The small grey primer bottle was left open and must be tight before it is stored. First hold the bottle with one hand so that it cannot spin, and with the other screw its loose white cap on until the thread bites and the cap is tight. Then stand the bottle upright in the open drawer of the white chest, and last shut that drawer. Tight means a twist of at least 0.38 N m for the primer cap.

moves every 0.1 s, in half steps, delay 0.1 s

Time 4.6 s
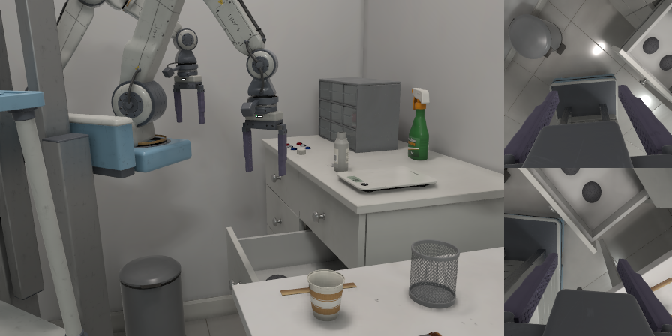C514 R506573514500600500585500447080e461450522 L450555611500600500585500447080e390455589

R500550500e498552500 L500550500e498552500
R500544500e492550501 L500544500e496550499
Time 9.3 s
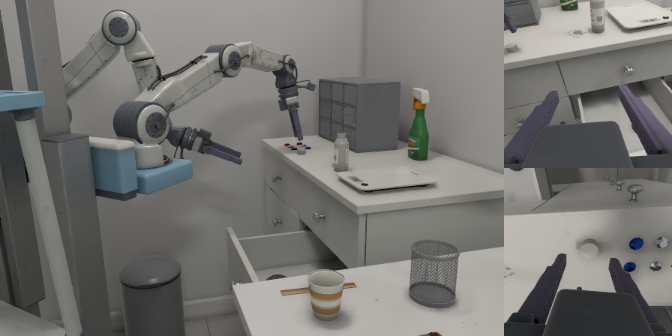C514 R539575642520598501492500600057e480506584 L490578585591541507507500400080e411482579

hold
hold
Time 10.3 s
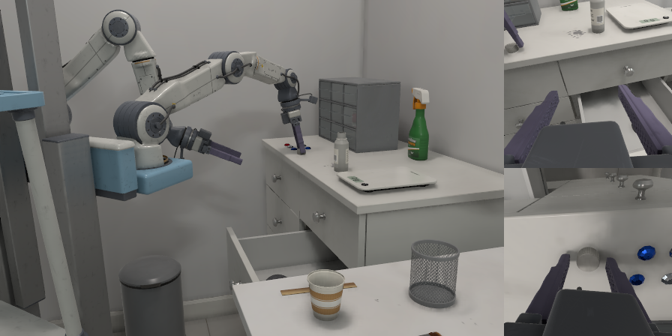C514 R541587642522598502492500600048e481511586 L490578585591541507507500400080e411482579

hold
R500500500500500500480
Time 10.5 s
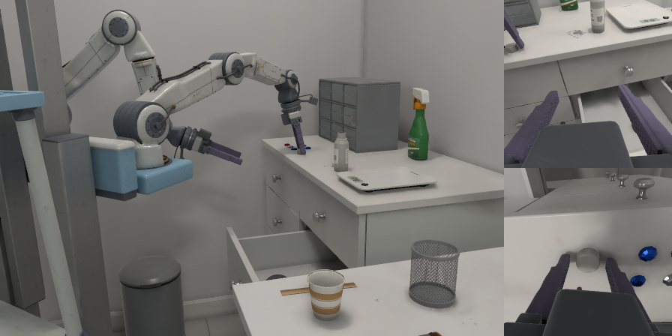C514 R542587642522598502493500600048e482511586 L490578585591541507507500400080e411482579

hold
R500500500
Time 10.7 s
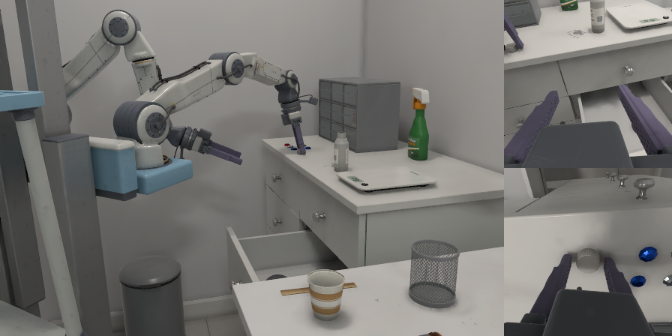C514 R542587643522598502492500600030e482511586 L490578585591541507507500400080e411482579

hold
hold
R500500500500500500497
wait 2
R503472494 L516498498501500496500
R506442485500498500500 L535494496501500494500
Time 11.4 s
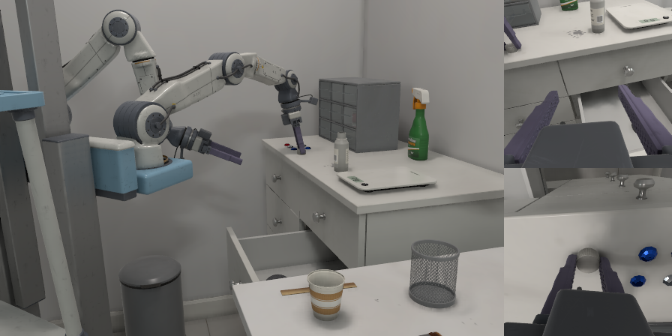C514 R542587642522598502492500600030e482511586 L490578585591541507507500400080e411482579

R513416459 L559492493501502492500
R520408434500496500500 L580488492501502492500
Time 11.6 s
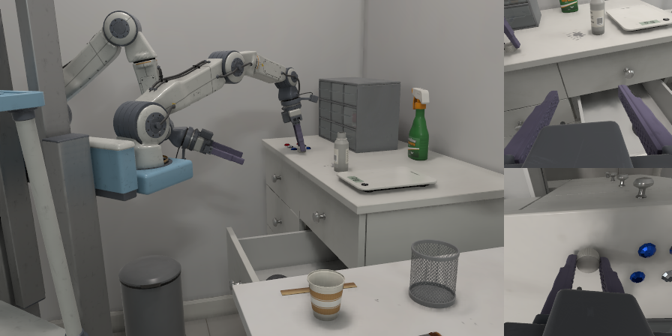C514 R542583642522598502492500600030e481509585 L492578585592540507507500400080e412483579

R525406416 L596486492499504490500
R528406409 L604484489500504488500
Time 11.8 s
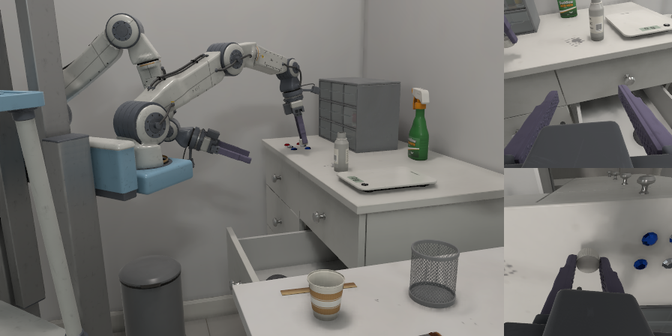C514 R544576637522598502491500600030e481503581 L498577584593537506507500400080e414484579

R528408407498498500500 L608484490500504488500
R528410403498496500500 L608484490502502486500
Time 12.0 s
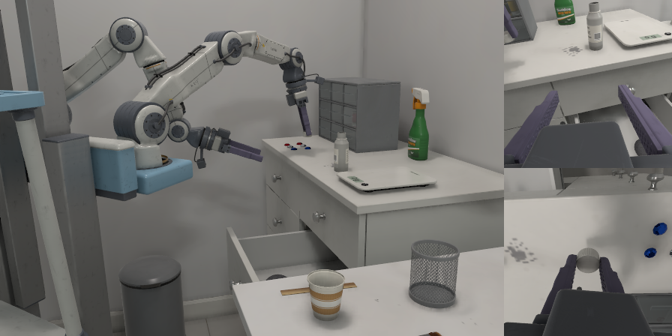C514 R546568629522598503490499600030e481496576 L507576584594534505505500400080e417487579

R531422397 L608484490502502486500
R534438389 L608484490502502486500
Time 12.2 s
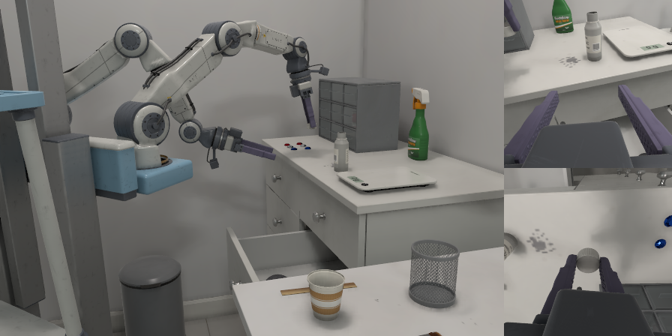C514 R549560621522597503489500599030e480490570 L517575583595531504505500400080e420491578

R537464382500498502500 L608484490500502488500
R538482376500496502500 L606484489500502488500
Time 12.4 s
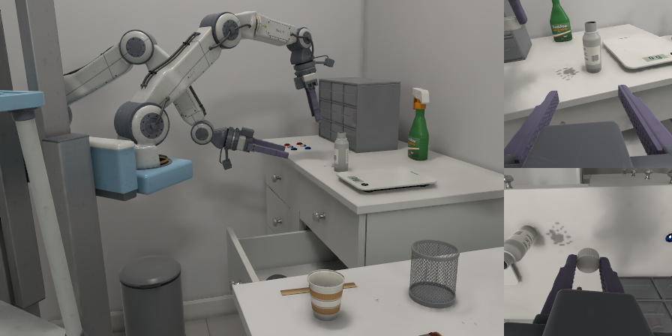C514 R552554612522597503489500599030e480485565 L526573582596527504504500400080e423496578

R538498372 L600484491500502488500
R538502376498496500500 L590486491500502488500
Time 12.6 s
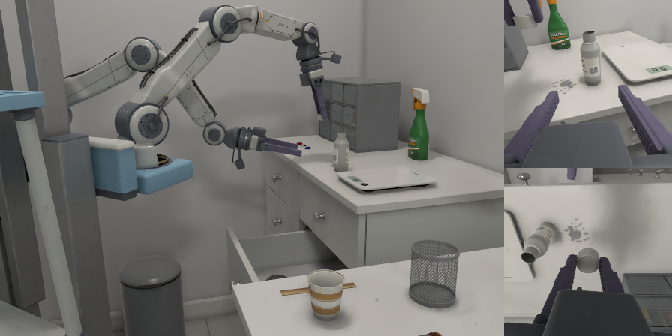C514 R555552601522598503488499599030e480482559 L536572581597523503503500400080e426501577

R533504395 L567490494501502490500
R524504418 L545492496501502492500
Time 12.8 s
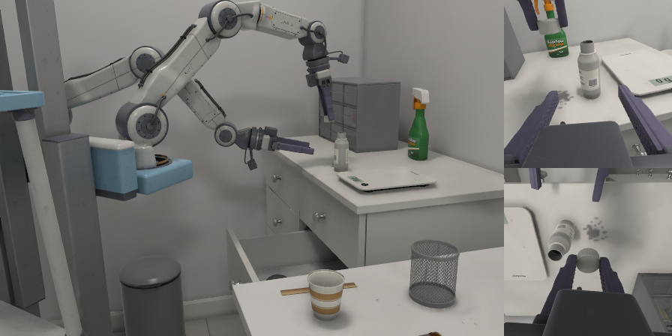C514 R558552590521598503487500599030e481480553 L544571580598520503503500400080e429507577

R514502451 L523496497
L510498499
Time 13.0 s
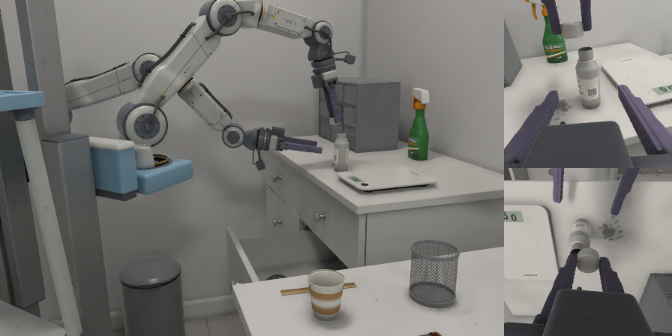C514 R561552583522598503486500599030e481479550 L549570580598517502502500400080e430511577

hold
hold
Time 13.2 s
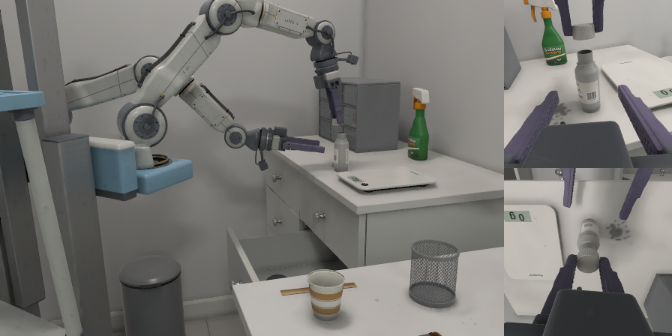C514 R562552580522598503486500599030e482478548 L550570580599516502502500400080e431512577

hold
L518502500500500500495
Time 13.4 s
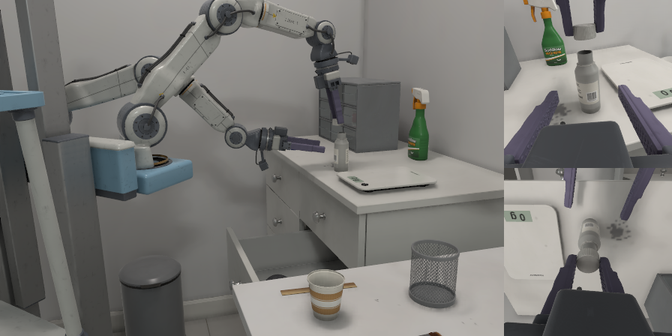C514 R562552580522598503486500599030e482478548 L550570580599516502502500400080e431512577

R500500500 L538506501500500500487
L562510502
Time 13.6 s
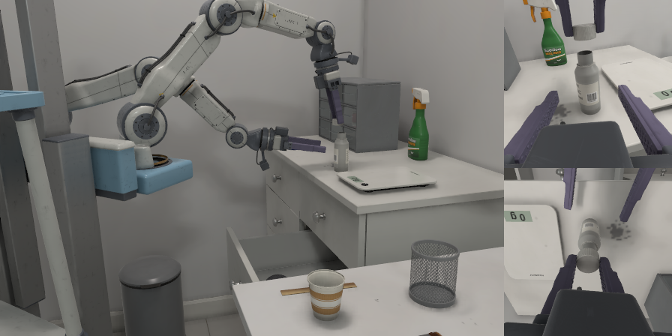C514 R562552580522598503486500599030e482478548 L552570580599516502502500400068e431513577

L576512502500498500496
L572510503
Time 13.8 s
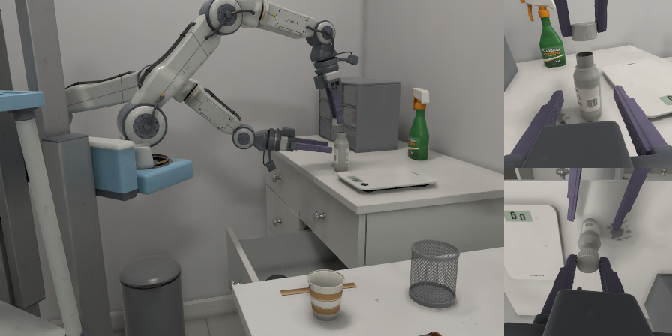C514 R562552580522598503486500599030e482478548 L557571580599516502502500400063e433518577

L560510502500500500497
L542506501
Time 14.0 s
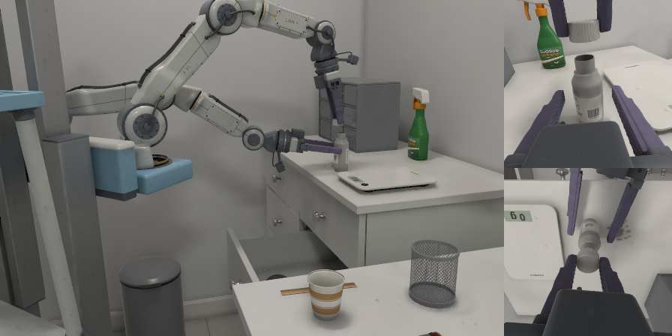C514 R562552580522598503486500599030e482478548 L564572580599516503503500400060e435526577

L528504502
L516502500
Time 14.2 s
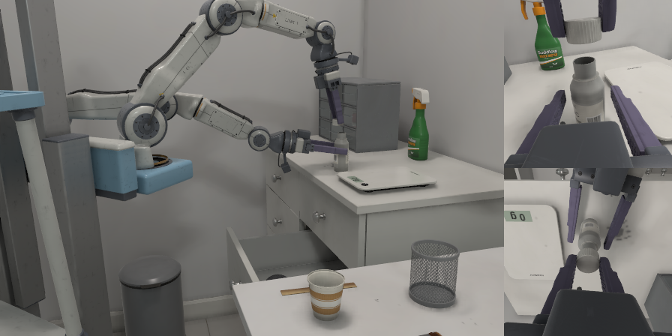C514 R562552580522598503486500599030e482478548 L567573580599517502502500400060e436534577

hold
hold
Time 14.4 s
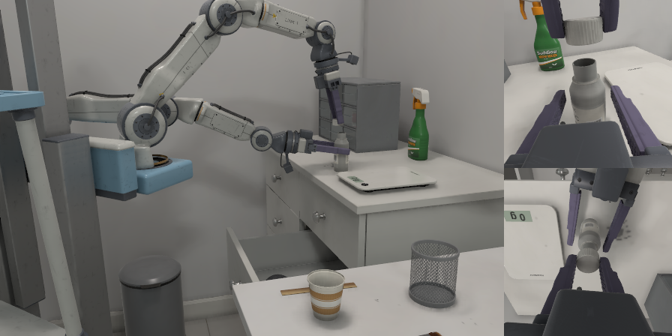C514 R562552580522598503486500599030e482478548 L569573581599516502502500400060e436539577

L500498500500500498460
L500498500500500498460
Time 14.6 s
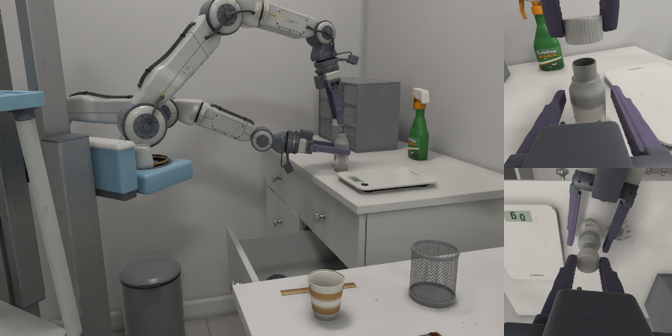C514 R562552580522598503486500599030e482478548 L569573580599516502502500400060e436540577

L500500500500500500460
L500500500500500500490
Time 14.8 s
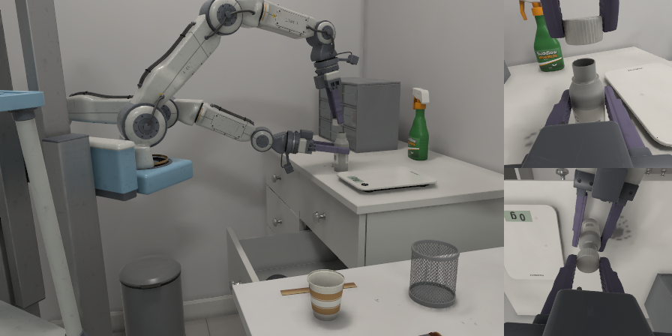C514 R562552580522598503486500599030e482478548 L569573580599516502502500400040e436540577

L500500500500500500490
L500500500500500500490
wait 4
R510510503
R518522504
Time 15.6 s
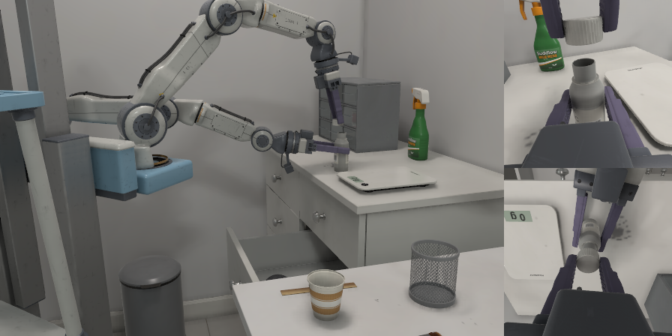C514 R562552580522598503486500599030e482478548 L569573580599516502502500400040e436540577

R520530505
R514528504
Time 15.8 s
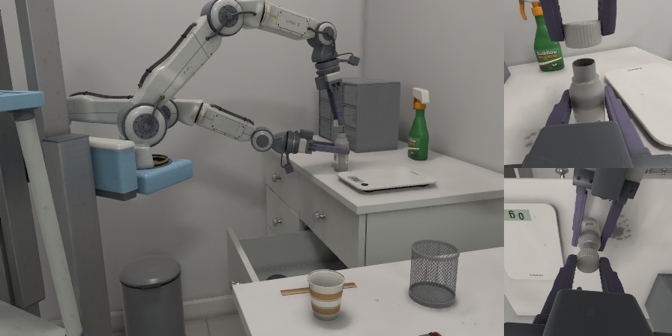C514 R563554580522598503486500599030e483480549 L569573580599516502502500400040e436540577

R506526503
R502524502
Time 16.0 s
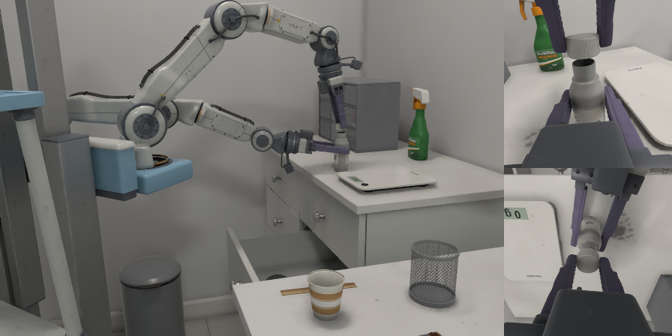C514 R565557580522598503486500599030e485482550 L569573580599516502502500400040e436540577

R500522500
R500520500
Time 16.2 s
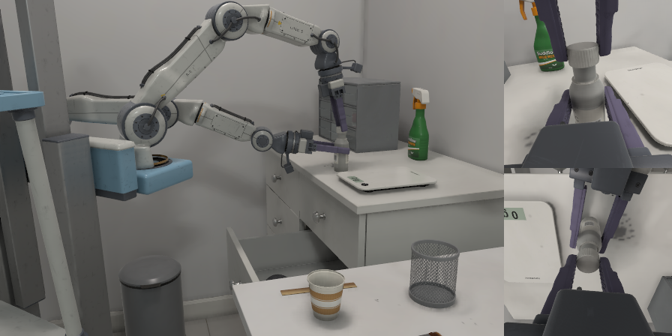C514 R565559581522598503486500599030e485482550 L569573580599516502502500400040e436540577

R500516500
R500508500
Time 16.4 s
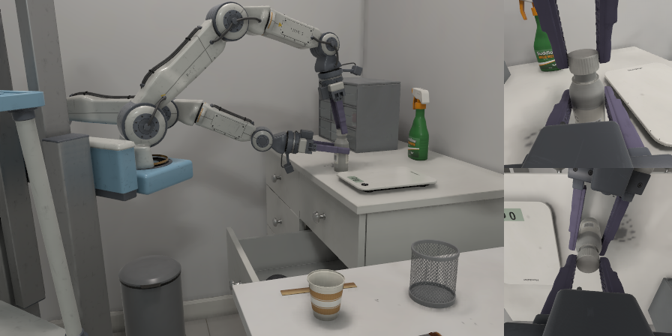C514 R565561581522598503486500599030e485482550 L569573580599516502502500400040e436540577

hold
hold
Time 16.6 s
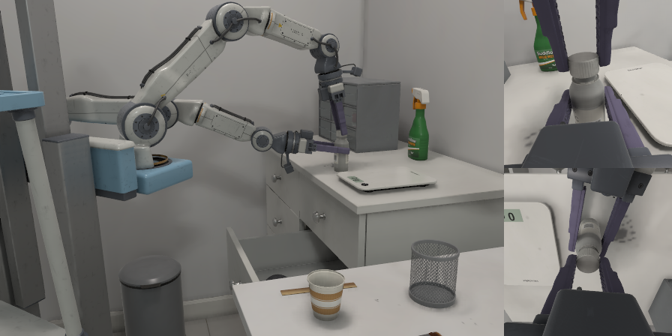C514 R565561581522598503486500599030e485482550 L569573580599516502502500400040e436540577

R500506500498500512500
R500506500497500524500
R500506500496500534500
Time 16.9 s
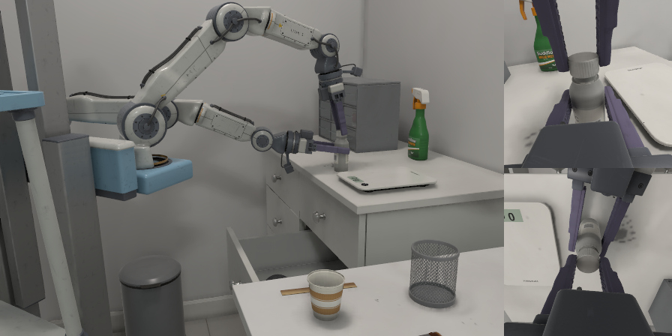C514 R565561581520598503486500599030e486483550 L569573580599516502502500400040e436540577

R498506500496504534490
R498506500499524524500
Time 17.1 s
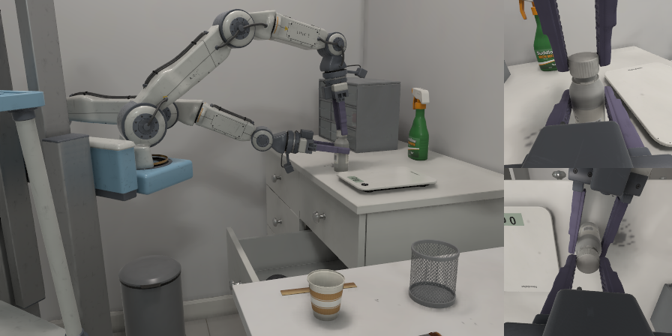C514 R565561581511599501486500599030e491488551 L569573580599517502502500400040e436540577

R498506500500552514500
R498506500501584506500
